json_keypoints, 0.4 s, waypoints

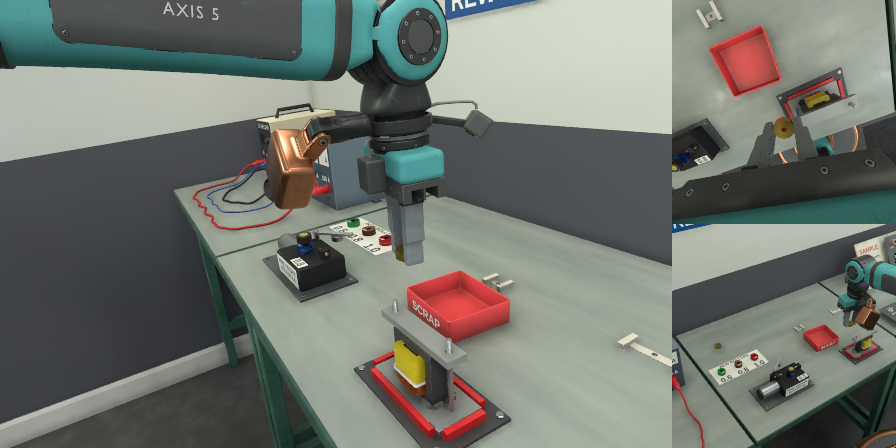R 475 -97 148, 1 1 -100, -43 -90 -1, 26. Camera 129 -408 357, 58 74 -34, 75 -65 -12
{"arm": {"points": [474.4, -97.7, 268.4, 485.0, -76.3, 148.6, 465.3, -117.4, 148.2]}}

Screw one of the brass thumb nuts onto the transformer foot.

{"arm": {"points": [439.9, -106.1, 266.0, 443.6, -96.4, 146.0, 435.2, -114.6, 146.0]}}
